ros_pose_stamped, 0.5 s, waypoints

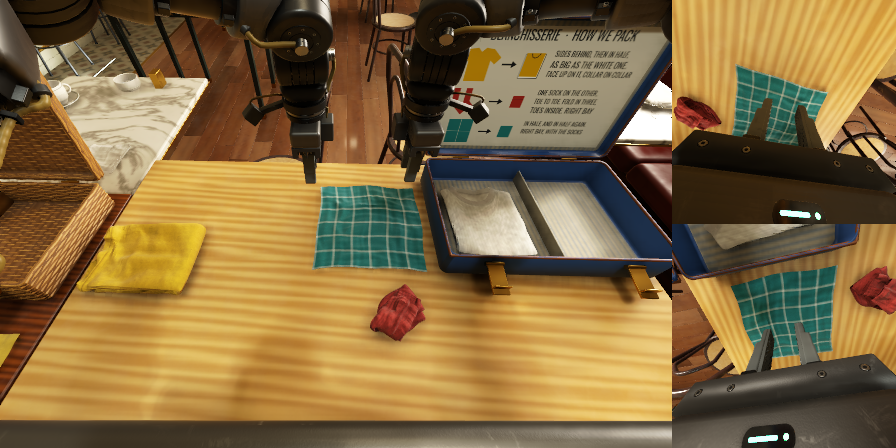R 559 -143 178, 0 0 -100, -100 -2 0, 30. L 556 50 178, 0 0 -100, 100 2 0, 33. Base. Head 0 52. Camera 125 0 559, 61 0 -79, 0 -100 0
right_pose: {position: {x: 0.5592, y: -0.1427, z: 0.1783}, orientation: {x: -0.714, y: 0.700, z: 0.000, w: 0.000}}
right_gripper: {position: 0.0302}
left_pose: {position: {x: 0.5564, y: 0.0496, z: 0.1779}, orientation: {x: -0.699, y: -0.715, z: 0.001, w: 0.001}}
left_gripper: {position: 0.0332}
base: {forward: 0.0000, left: 0.0000, turn_left: 0.000}
head: {pan: 0.001, tilt: 0.909}

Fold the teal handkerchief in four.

right_pose: {position: {x: 0.5542, y: -0.1836, z: 0.0216}, orientation: {x: -0.696, y: 0.718, z: 0.001, w: -0.002}}
left_pose: {position: {x: 0.5628, y: 0.0205, z: 0.0221}, orientation: {x: -0.717, y: -0.697, z: 0.000, w: 0.002}}
left_gripper: {position: 0.0302}
base: {forward: 0.0000, left: 0.0000, turn_left: 0.001}
